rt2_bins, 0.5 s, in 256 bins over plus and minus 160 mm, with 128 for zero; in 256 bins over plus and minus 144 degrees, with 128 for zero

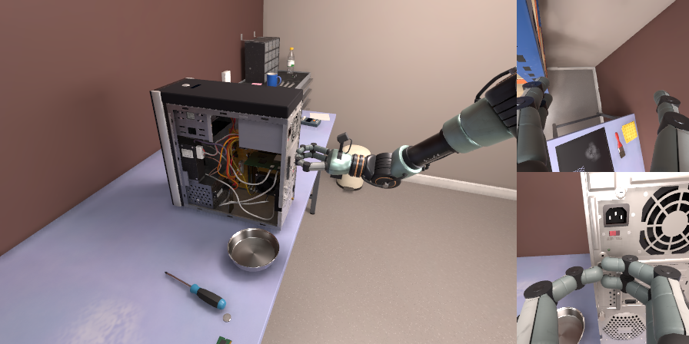R 375 -678 280, 100 0 0, 0 -100 0, 0, tips 0 -9 129, 12 7 130, -12 5 130. L 462 639 677, 47 49 -73, 88 -20 43, 126, tips 0 75 145, 12 -74 147, -12 -74 147. Camera 250 -22 631, 29 -80 -52, -94 -34 1

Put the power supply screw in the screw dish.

0 120 134 118 128 129 128 254 128 128 128 128 128 128 128 128 128 128 128 128 128 128 128 0 128 128 128 128 128 128 128 128 128
